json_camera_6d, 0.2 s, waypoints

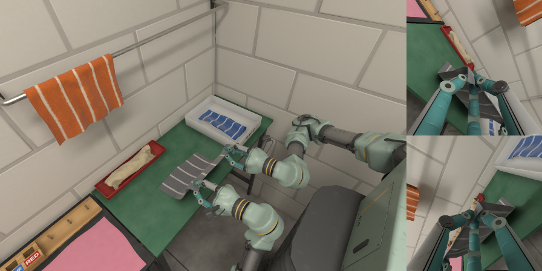R 95 57 811, -77 -28 58, 18 77 61, 0, tips 0 -8 148, 5 5 149, -6 4 148. L -17 163 714, -76 -28 58, -19 -77 -61, 1, tips 0 6 148, 7 -6 148, -8 -6 148. Base. Camera 1625, -3 -70 -72
{"right": {"position": [0.095, 0.057, 0.811], "rotation": [0.617, -0.577, 0.536, 0.184, 0.767, 0.614], "gripper": 0.000, "thumb": [0.000, -0.008, 0.148], "index": [0.005, 0.005, 0.149], "middle": [-0.006, 0.004, 0.148]}, "left": {"position": [-0.017, 0.163, 0.714], "rotation": [-0.618, 0.578, -0.534, -0.188, -0.767, -0.613], "gripper": 0.001, "thumb": [0.000, 0.006, 0.148], "index": [0.007, -0.006, 0.148], "middle": [-0.008, -0.006, 0.148]}, "base": [0.000, 0.000, 0.000]}

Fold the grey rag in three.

{"right": {"position": [0.093, 0.040, 0.793], "rotation": [0.617, -0.576, 0.537, 0.199, 0.774, 0.602], "gripper": 0.022, "thumb": [0.000, 0.013, 0.135], "index": [-0.020, -0.012, 0.129], "middle": [0.018, -0.011, 0.130]}, "left": {"position": [-0.018, 0.146, 0.698], "rotation": [-0.618, 0.577, -0.534, -0.203, -0.773, -0.601], "gripper": 0.020, "thumb": [0.000, -0.016, 0.136], "index": [-0.017, 0.010, 0.130], "middle": [0.016, 0.010, 0.131]}, "base": [0.000, 0.000, 0.000]}
